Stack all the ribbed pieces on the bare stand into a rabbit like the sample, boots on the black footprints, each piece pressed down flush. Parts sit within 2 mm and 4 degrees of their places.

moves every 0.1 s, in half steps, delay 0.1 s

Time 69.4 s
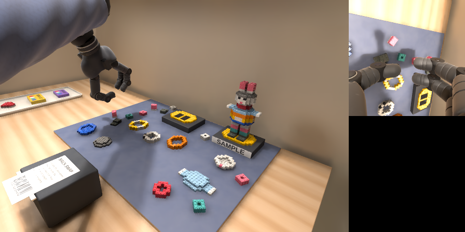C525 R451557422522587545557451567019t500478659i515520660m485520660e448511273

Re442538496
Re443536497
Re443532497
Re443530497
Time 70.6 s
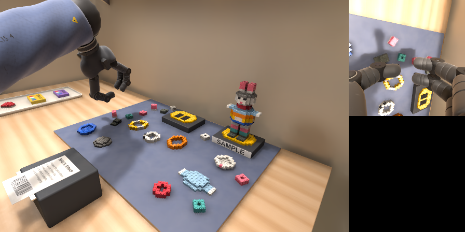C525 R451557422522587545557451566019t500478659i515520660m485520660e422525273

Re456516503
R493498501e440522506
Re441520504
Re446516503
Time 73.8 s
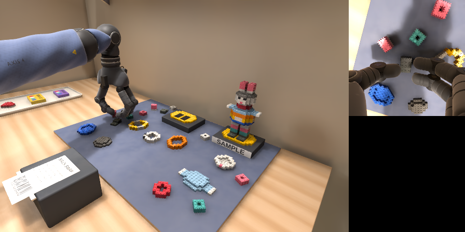C525 R450577418500600500593500464019t500478659i515520660m485520660e395527300

R495522504
R495524504
R496520501
R497510500
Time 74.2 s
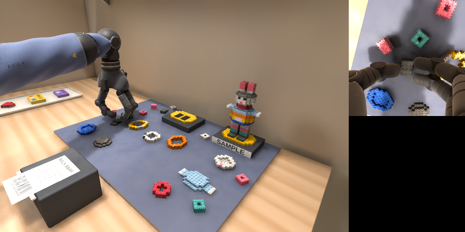C525 R449582418500600499593500464019t500478659i515520660m485520660e394527301

hold
hold
hold
R497498500t500504500i500496500m500496500
Rt500505500i500495500m500495500
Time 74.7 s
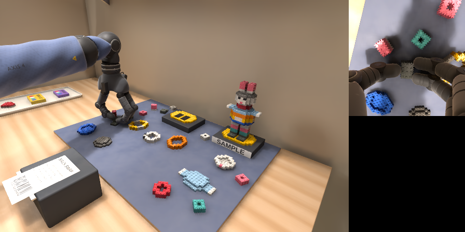C525 R449583418500600500593500464019t500479659i515520660m485520660e394527301

Rt500505500i500495500m500495500
Rt500500499i500499499m500499499
Rt500503497i500497497m500497497
Rt500506496i500495497m500495497
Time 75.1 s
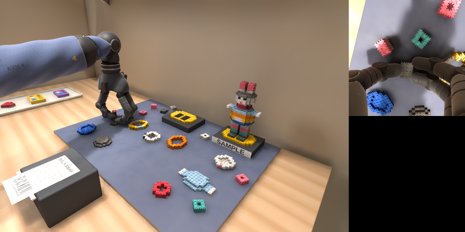C525 R449583418500600500593500464015t500480659i515518661m485518661e394527300

R497496500t500507496i500494497m500494497
R497490500
R502480499500502500500
R517464502500504500500
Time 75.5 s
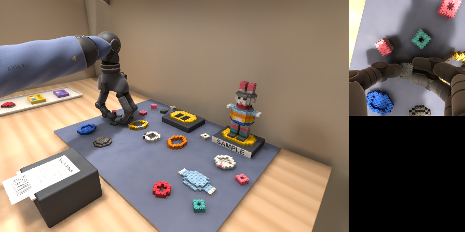C525 R449582418500600500593500464015t500480659i515518660m485518660e394527300

R537452503500508500500
R568450506500512500500
R592458507500516500500
R606470509500518500500
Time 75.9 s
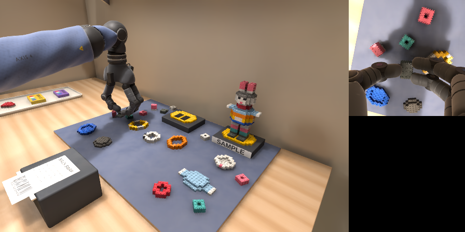C525 R460573419500600500591500458015t500480659i515518660m485518660e401523306

R610484508500520500500
R612496506499520498500
R612500506500520497500
R610504508500520497500
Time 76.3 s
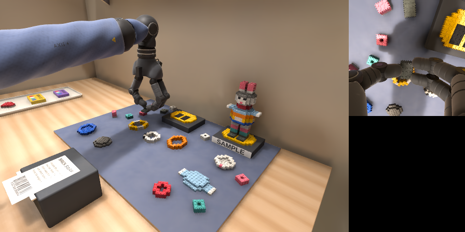C525 R484571421499600499584500445015t500480659i515518660m485518660e413515315

R606506509500520497500
R588506505500516497500
R562504503502512496500
R530502501
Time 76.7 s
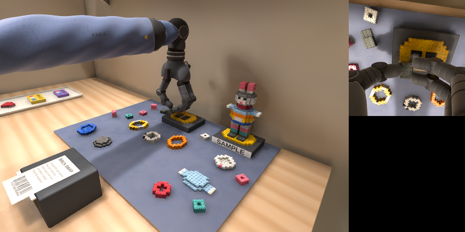C525 R505573423499600499576501435015t500480659i515518660m485518660e423507323

hold
hold
R497496500500500500500
hold
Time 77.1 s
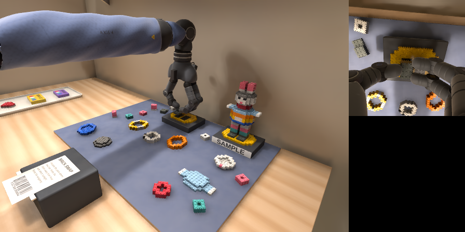C525 R508573423500600500575500434015t500480659i515518660m485518660e423506324

hold
R497504500
R497510500501502502500
R497510500
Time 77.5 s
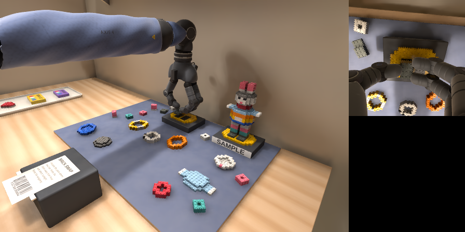C525 R508574423500600500575500433015t500480659i515518660m485518660e423506324

R497508500
R497504500
R497504500
R497506500
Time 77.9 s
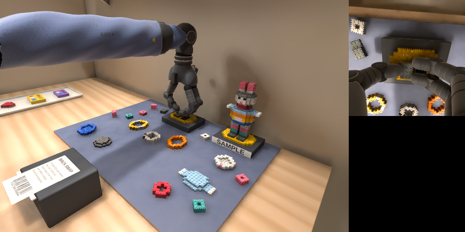C525 R508576423499600501574501433015t500480658i515518660m485518660e423506325

R497510500
R497512500
R496514498
hold
